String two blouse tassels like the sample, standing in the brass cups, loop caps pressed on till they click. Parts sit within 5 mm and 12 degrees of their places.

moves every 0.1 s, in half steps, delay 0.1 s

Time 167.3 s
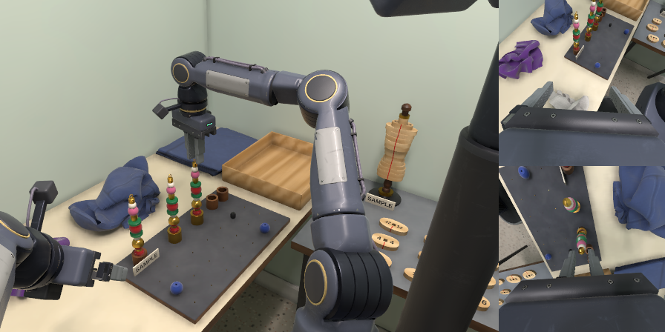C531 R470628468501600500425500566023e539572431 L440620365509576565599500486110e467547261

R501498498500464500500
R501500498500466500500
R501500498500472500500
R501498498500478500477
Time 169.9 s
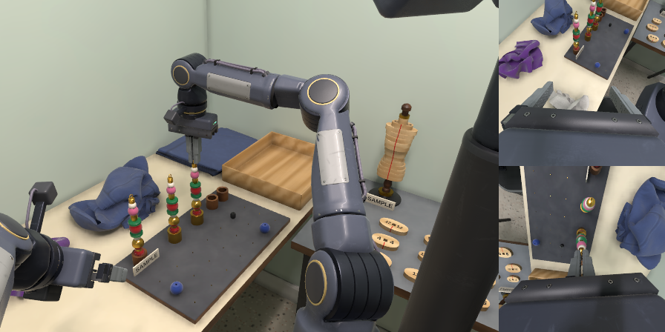C531 R470629468500600500405500532003e540574432 L440620365509576565599500486110e467547261

R502494501
R503490499
R503488497
R503490497
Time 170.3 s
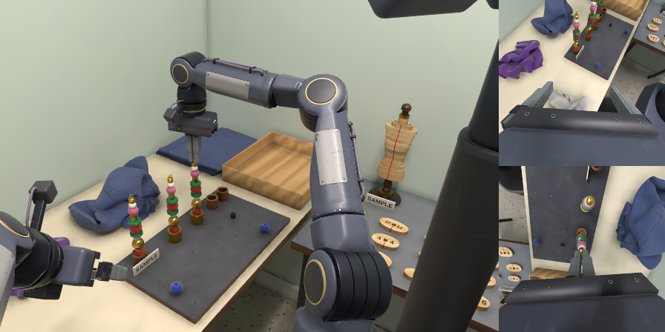C531 R470628468500600500405500532003e539573432 L440620365509576565599500486110e467547261

hold
hold
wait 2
R501502498
R501504498500500500522
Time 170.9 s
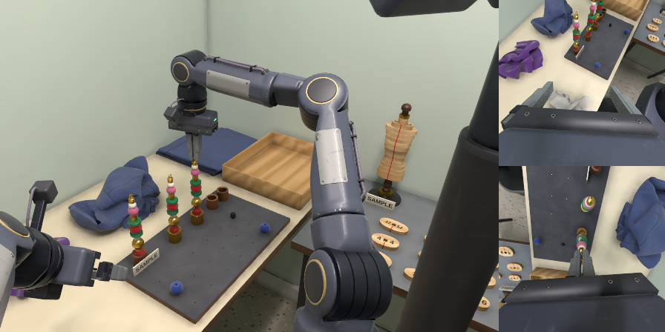C531 R470627468500600500405500532003e539573432 L440620365509576565599500486110e467547261

R501506498
R501504498
hold
hold
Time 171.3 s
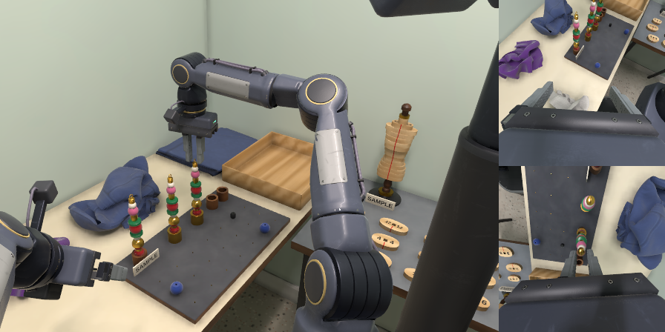C531 R470629468500600500405500532025e539574432 L440620365509576565599500486110e467547261

hold
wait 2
R507496511
R513492527502500501540
R520490544500500500540
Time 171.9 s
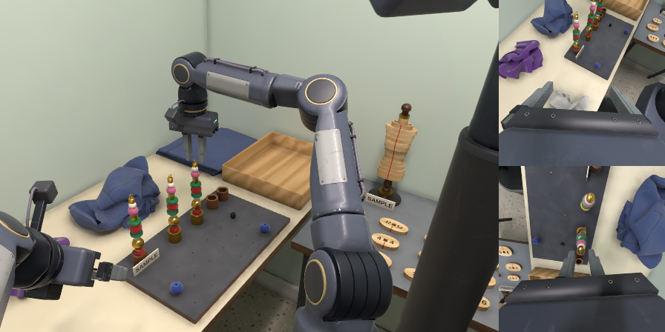C531 R471628471500600500405500532025e539574433 L440620365509576565599500486110e467547261

R525488548500500500540
R534488532500500500540e511508505
R546488502500500500540e535492494
R560488468502500501540e564466476
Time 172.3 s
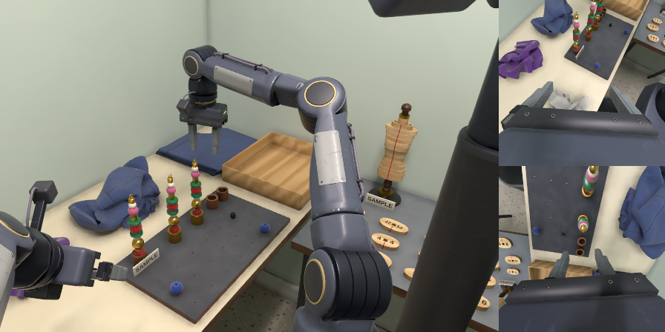C531 R477626478500600500405500532056e540576434 L440620365509576565599500486110e467547261

R571488438502500501540
R579488422500500500532
R575492419
R564494428e550440421
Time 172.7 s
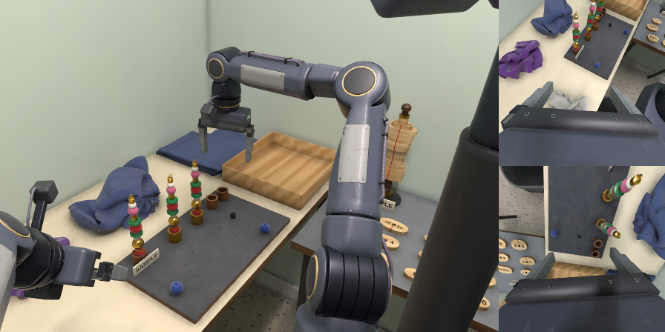C531 R493624464500600501405500532110e558561420 L440620365509576565599500486110e467547261

R554494439e531448426
R536496459e515464444
R523498474
R510498486
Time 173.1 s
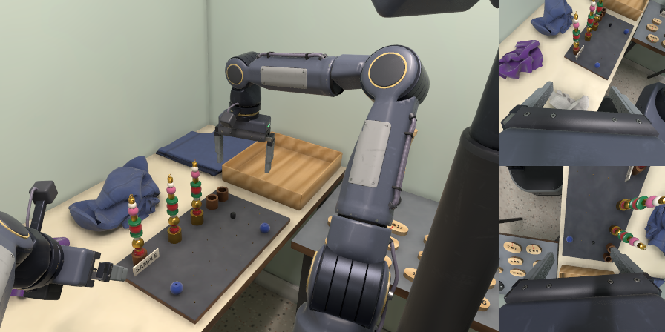C531 R502624455500600500405500532110e563552407 L440620365509576565599500486110e467547261

hold
hold
hold
hold
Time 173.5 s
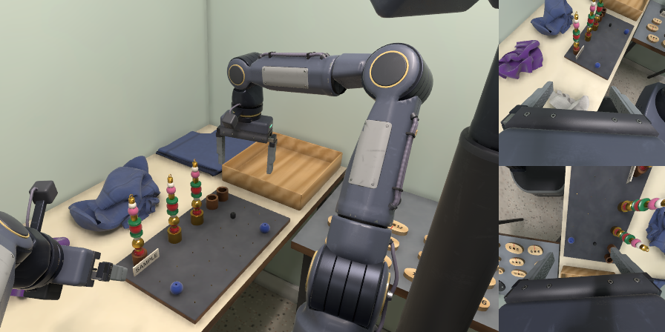C531 R502624454500600500405500532110e562552406 L440620365509576565599500486110e467547261

hold
hold
hold
hold
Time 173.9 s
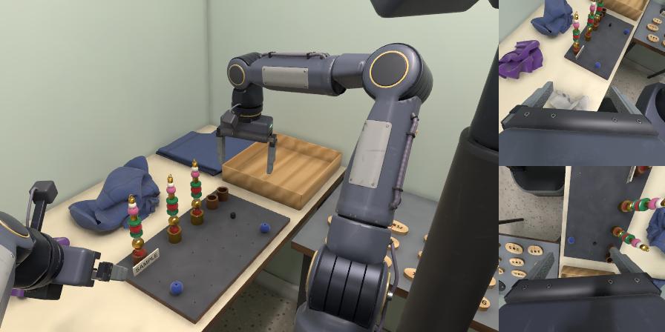C531 R502624454500600500405500532110e563552406 L440620365509576565599500486110e467547261

done
